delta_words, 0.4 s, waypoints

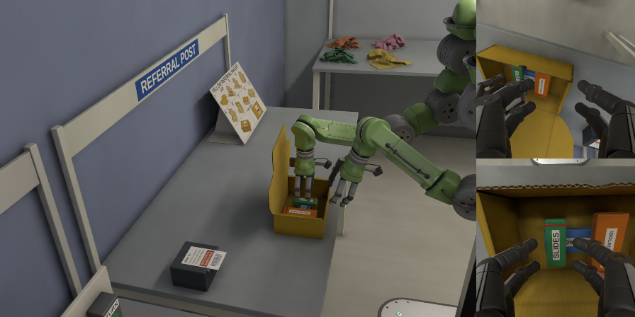R 185 896 1326, 0 100 0, -27 0 -96, 47, tips 18 -32 146, 18 31 146, -18 31 146, -18 -31 146. L 263 794 1162, -31 93 21, -11 18 -98, 58, tips 18 37 146, 18 -37 147, -18 -37 146, -18 37 147. Base. Camera 1763, -3 49 87, 100 6 0

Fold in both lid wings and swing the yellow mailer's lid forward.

R right 10 up 47 away 2 ccw 1 close 1t500500500i500500500m500499500r500501500 L left 58 up 9 near 27 tipnear 6 cw 18 close 14t500492500i500510499m500509499r500490499 B500500500
